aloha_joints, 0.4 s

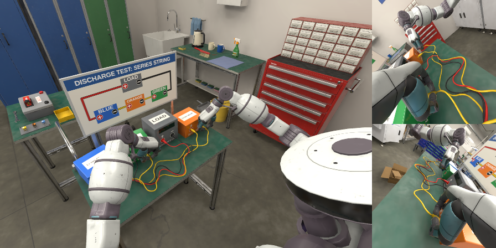R joints 88 51 -33 94 91 -85 -48, 781 -308 851, 11 -2 -99, 24 97 1, 0, tips 24 44 133, 28 71 135, 9 56 79. L joints 98 32 -46 91 86 -86 -45, 800 78 855, 11 0 -99, 1 100 0, 0, tips 24 -44 133, 27 -70 136, 9 -56 79. Torso joints 272. Base. Camera 207 376 1571, 58 -54 -61, -67 -74 1
[1.710, 0.563, -0.798, 1.584, 1.509, -1.496, -0.794, 0.00, 0.024, -0.044, 0.133, 0.027, -0.070, 0.136, 0.009, -0.056, 0.079, 1.535, 0.890, -0.583, 1.640, 1.582, -1.475, -0.843, 0.00, 0.024, 0.044, 0.133, 0.028, 0.071, 0.135, 0.009, 0.056, 0.079, 0.272, 0.000, 0.000, 0.000]

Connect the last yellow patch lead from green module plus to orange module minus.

[1.711, 0.539, -0.804, 1.530, 1.536, -1.514, -0.884, 0.00, 0.025, -0.053, 0.129, 0.029, -0.060, 0.131, 0.009, -0.055, 0.079, 1.550, 0.879, -0.604, 1.607, 1.607, -1.492, -0.905, 0.00, 0.026, 0.048, 0.131, 0.029, 0.065, 0.133, 0.009, 0.056, 0.078, 0.273, 0.000, 0.000, 0.000]
